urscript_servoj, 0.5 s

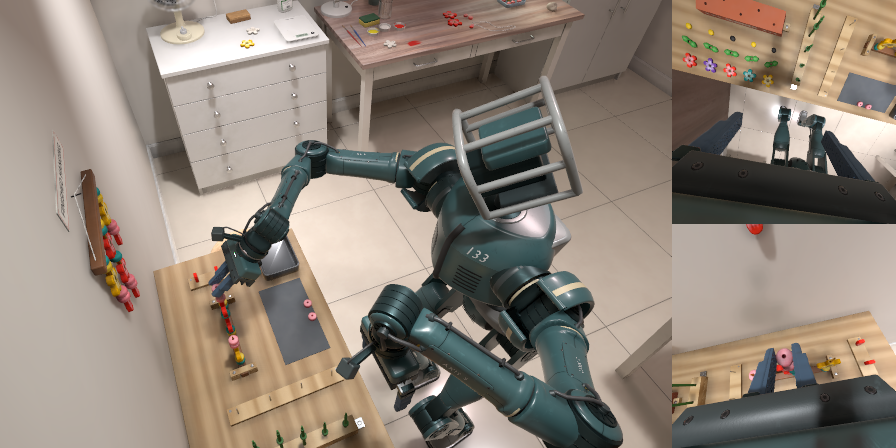R joints 88 38 -77 93 52 -77 -123, 637 -173 242, 71 -1 -71, -2 -100 -1, 22. L joints 130 43 -98 94 121 -107 54, 416 206 369, 0 0 -100, 0 -100 0, 110. Torso joints 352. Base. Camera 633 484 1165, -27 -59 -76, -91 40 0
servoj([1.5425, 0.6555, -1.3364, 1.6299, 0.9107, -1.3354, -2.1432]) # right
rq_move(203) # right
servoj([2.2651, 0.7516, -1.7036, 1.6487, 2.1118, -1.8712, 0.9481]) # left
rq_move(0) # left
set_torso([0.352])
set_base([0.000, 0.000, 0.0000])

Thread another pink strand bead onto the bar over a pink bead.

servoj([1.5038, 0.6629, -1.3517, 1.6451, 0.8746, -1.3076, -2.1173]) # right
rq_move(169) # right
set_base([0.000, 0.000, 0.0001])
